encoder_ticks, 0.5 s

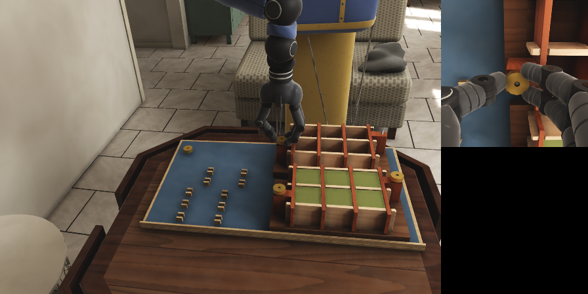R joints 96 32 -103 92 -80 5 66, 825 -168 869, 0 0 -100, 12 99 0, 16, tips 0 -20 176, 15 16 177, -15 20 178. Torso joints 654. Camera 1770 -151 1493, -81 -17 -57, -14 99 -8
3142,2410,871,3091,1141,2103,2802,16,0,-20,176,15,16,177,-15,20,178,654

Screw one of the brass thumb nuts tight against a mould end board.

3183,2402,807,3101,1189,2131,2955,1,0,-5,170,15,11,175,-15,7,173,652
